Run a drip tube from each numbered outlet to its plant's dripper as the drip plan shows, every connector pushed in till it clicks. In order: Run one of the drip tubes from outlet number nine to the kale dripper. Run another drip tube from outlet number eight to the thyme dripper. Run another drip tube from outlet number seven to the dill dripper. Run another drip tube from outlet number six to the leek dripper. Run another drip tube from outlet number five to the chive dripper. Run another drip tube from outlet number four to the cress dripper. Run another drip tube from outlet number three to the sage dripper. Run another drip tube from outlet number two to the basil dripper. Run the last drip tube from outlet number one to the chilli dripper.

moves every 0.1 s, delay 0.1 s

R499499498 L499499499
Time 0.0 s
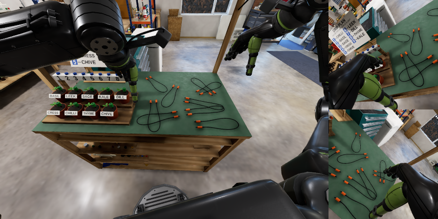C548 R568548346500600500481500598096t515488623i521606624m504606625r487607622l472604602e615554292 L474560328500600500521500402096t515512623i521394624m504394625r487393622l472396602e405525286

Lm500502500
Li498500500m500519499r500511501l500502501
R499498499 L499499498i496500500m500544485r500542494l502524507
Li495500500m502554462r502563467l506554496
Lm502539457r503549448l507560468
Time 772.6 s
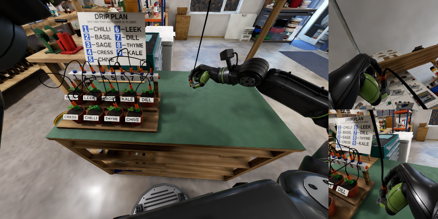C548 R529573353432573509496484599001t518534606i519556608m507543570r490540562l479540555e622561281 L523457371555500584500600500002t519466606i518444608m507455563r490457556l479459551e440507287

hold
Ri502492495m500500497r500501497l500500498
hold
Rm500500497r500501498l500501498
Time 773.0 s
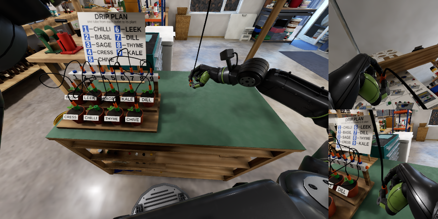C548 R529573353432573509496484599001t518534606i519556608m507543566r490541558l479541553e622561281 L523457371555500584500600500002t519466606i518444608m507455563r490457556l479459551e440507287

hold
Lt500494498
Rt501506497m500501499r499501499
hold
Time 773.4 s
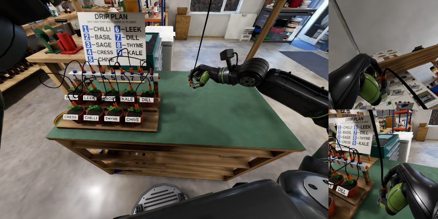C548 R529573353432573509496484599001t518534606i520556608m507544563r490541557l478542551e622561281 L523457371555500584500600500002t519466606i519444608m507455563r490457556l479459551e440507287

hold
Rt500503499i500496498
Rt499500500i500499500m500499500
Rt500498500i500502500r501500500
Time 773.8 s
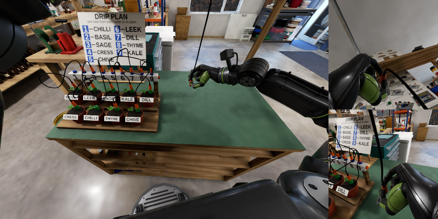C548 R529573353432573509496484599001t518534606i519556608m507544563r490542556l478542551e622561281 L523457371555500584500600500002t519467607i519444608m507455563r490457556l479459551e440507287

Rt500495501i500504499
Rt500491500i499510499m500500503r500499502l500499501
Rt500492501i499510500m500500506l501497503
Rt500498499i499506500m500501507r500499506l500498505
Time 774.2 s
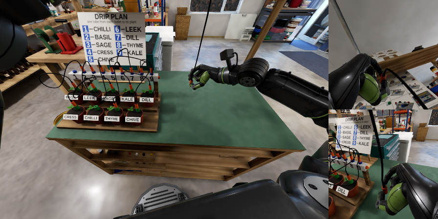C548 R529573353432573509496484599012t517526607i519564608m507543565r490541557l478541552e622561281 L523457371555500584500600500002t519467607i519444608m507455563r490457556l479459551e440507287

Ri499501500m500500506r500499504l500499503
Rt500502499m500500505l500500502
Rr500500502l501500502
Rr500500502
Rm499500501r500500502
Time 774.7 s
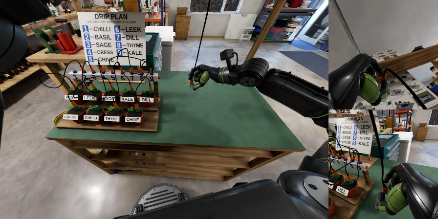C548 R529573353432573509496484599014t517526606i517567608m507544573r490540563l479539557e622561281 L523457371555500584500600500002t519467607i519444608m507455563r490457556l479459551e440507287

R500500499r500500502l500500502
R501503499m500500501r500500502
R501503499l500500502
R500501499
hold
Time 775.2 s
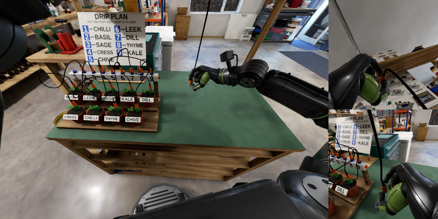C548 R529574353432573509496484599013t517527606i517567608m506543574r490540566l479539559e623561280 L523457371555500584500600500002t519467607i519444608m507455563r490457556l479459551e440507287

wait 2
Rt500505500i500495500
hold
Ri500495500
Ri501495500
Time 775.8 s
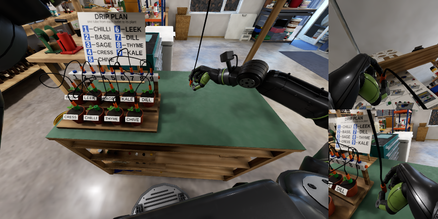C548 R529574353432573509496484599007t517531606i518563608m506543574r490540566l479539560e623561280 L523457371555500584500600500002t519467607i519444608m507455563r490457556l479459551e440507287

Rt500501500i501495500
Rt500502500i501495500 Lt499494497
Rt500503500i500495500
Rt500500499i500499499
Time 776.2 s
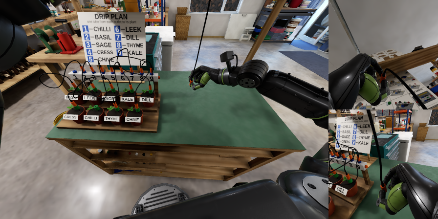C548 R529574353432573509496484599003t517532606i519558608m506543574r490540566l479539560e623561280 L523457371555500584500600500002t518467607i518444608m507455563r490457556l479459551e440507287

Rt501503498i501497497m500500498r500500499l500500499
Rt501506497i501494496m500500497r500500497l501500497
Rt501507497m500500497
Rt500507497i501492497m500500497r500500497l501501497
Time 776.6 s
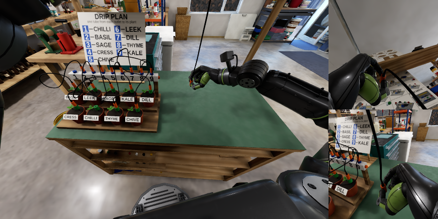C548 R529574353432573509496484599002t518533606i519557607m506544573r490540564l479539558e623561280 L523457371555500584500600500002t518466606i518444608m507455563r490457556l479459551e440507287

Rm500500497r500500497l501500497
Rm500500497r500500497l500500498
Ri502492496m500500497r500500497l500500498
hold
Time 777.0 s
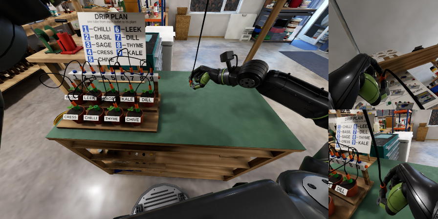C548 R529574353432573509496484599001t518534606i518557608m507544569r490540561l479539555e623561280 L523457371555500584500600500002t518466606i519444608m507455563r490457556l479459551e440507287

Rm500500497r500501497l500501498
hold
Rm500500497l500501498
Rt501507497m500501498r499501499 B499503498
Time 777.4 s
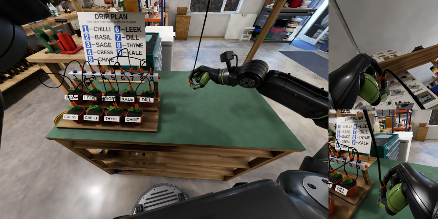C548 R529574353432573509496484599001t517534606i520557608m507544565r491541557l479540552e623561280 L523457371555500584500600500002t518466606i519444608m507455563r490457556l479459551e440507287

B495510494
B490521488
Rm500501499r500502499l500501499 B486532482
L493496492 B482542476
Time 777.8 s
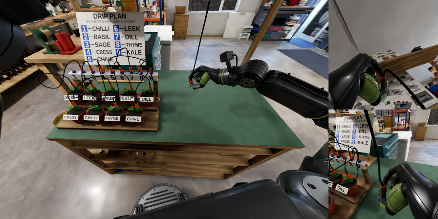C548 R529575352432573509496484599001t518534606i520557608m507545563r490542557l478541551e621561278 L523457371555501584499600500002t518466606i519444608m507455563r490457556l479459551e438507285

B479549472
B476554469
B475557467
B475558466
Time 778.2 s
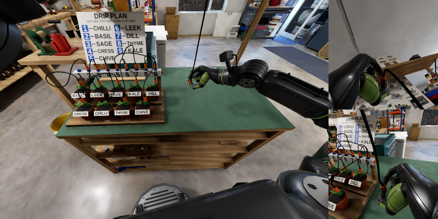C548 R529574353432573509496484599002t518534606i520557608m507546562r490543556l478542550e622561280 L522456371555500584500600500002t518466606i519444608m507455563r490457556l479459551e439507287

B476558466
B477554469
B479548472
B483540477
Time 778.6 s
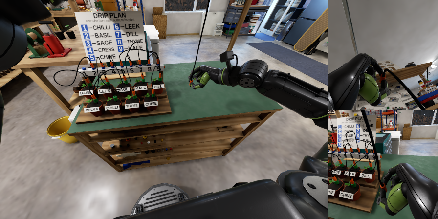C548 R529574353432573510496484599002t518534606i520557608m507546562r490543556l478542550e623561280 L523456371555500584500600500002t518466606i519444608m507455563r490457556l479459551e440507288

B487530482
B491520488
B496509495
hold
